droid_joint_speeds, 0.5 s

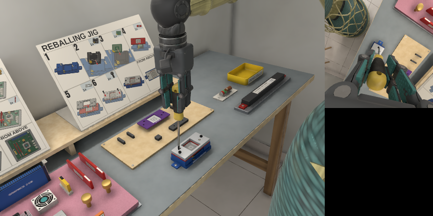R joints 127 32 81 122 122 83 -24, 510 10 214, 0 1 -100, 94 34 0, 31. Torso joints 464. Camera 32 380 570, 70 -48 -53, -60 -79 -9

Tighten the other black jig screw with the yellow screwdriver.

[-0.29, 0.01, 0.31, 0.00, -0.13, 0.24, -1.93, 0.80, -0.001]
